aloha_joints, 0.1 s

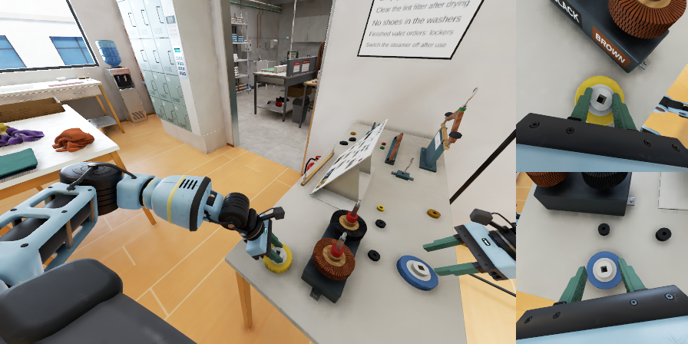R joints 102 48 -81 65 -63 79 -86, 591 -302 870, -6 57 -82, 99 12 1, 54. L joints 103 46 -100 114 -105 41 -3, 468 89 820, 17 -55 -82, -95 -30 0, 34. Torso joints 404. Base. Camera 194 35 1324, 73 32 -60, 40 -92 0
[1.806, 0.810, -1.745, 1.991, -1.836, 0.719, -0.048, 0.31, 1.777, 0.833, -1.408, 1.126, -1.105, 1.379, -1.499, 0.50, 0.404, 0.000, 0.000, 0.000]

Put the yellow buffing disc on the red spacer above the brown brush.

[1.850, 0.822, -1.732, 2.021, -1.799, 0.751, -0.039, 0.21, 1.776, 0.834, -1.408, 1.128, -1.105, 1.379, -1.499, 0.50, 0.405, 0.000, 0.000, 0.000]
